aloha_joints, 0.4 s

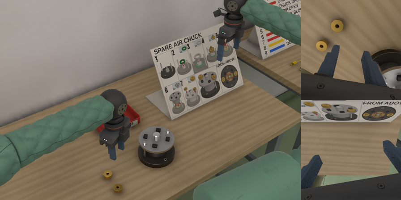R joints 18 110 1 103 113 -104 13, 531 -680 245, 0 0 -100, 0 -100 0, 110. L joints 121 20 -102 114 117 -79 102, 579 -102 105, 0 0 -100, 24 -97 0, 40. Torso joints 447. Camera -41 418 986, 52 -57 -64, -75 -67 -1
[2.112, 0.351, -1.776, 1.983, 2.037, -1.370, 1.772, 0.37, 0.320, 1.913, 0.017, 1.802, 1.977, -1.817, 0.231, 1.00, 0.447]

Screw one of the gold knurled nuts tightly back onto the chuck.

[2.088, 0.410, -1.856, 2.038, 1.971, -1.312, 1.931, 0.37, 0.322, 1.911, 0.015, 1.802, 1.975, -1.818, 0.229, 1.00, 0.448]
